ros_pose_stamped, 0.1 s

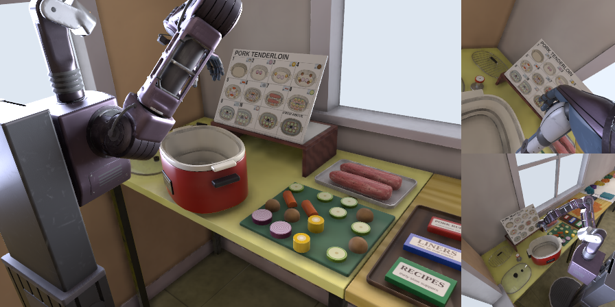R 452 -65 367, 0 0 -100, 100 0 0, 78, tips 13 -10 103, 16 89 104, 3 72 103, -11 76 103, -23 82 88. Base. Camera -389 -758 628, 73 54 -43, 56 -82 -8
pose: {position: {x: 0.4524, y: -0.0645, z: 0.3668}, orientation: {x: -0.707, y: -0.707, z: 0.000, w: 0.001}}
gripper: {position: 0.0779}
thumb: {thumb_x: 0.0126, thumb_y: -0.0103, thumb_z: 0.1033}
index: {index_x: 0.0159, index_y: 0.0889, index_z: 0.1042}
middle: {middle_x: 0.0031, middle_y: 0.0715, middle_z: 0.1032}
ring: {ring_x: -0.0107, ring_y: 0.0764, ring_z: 0.1030}
little: {little_x: -0.0232, little_y: 0.0823, little_z: 0.0884}
base: {forward: 0.0000, left: 0.0000, turn_left: 0.000}

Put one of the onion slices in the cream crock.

pose: {position: {x: 0.4522, y: -0.0642, z: 0.3671}, orientation: {x: -0.707, y: -0.707, z: 0.000, w: 0.001}}
gripper: {position: 0.0606}
index: {index_x: 0.0138, index_y: 0.0890, index_z: 0.1043}
middle: {middle_x: 0.0051, middle_y: 0.0355, middle_z: 0.0662}
ring: {ring_x: -0.0087, ring_y: 0.0334, ring_z: 0.0590}
little: {little_x: -0.0172, little_y: 0.0313, little_z: 0.0615}
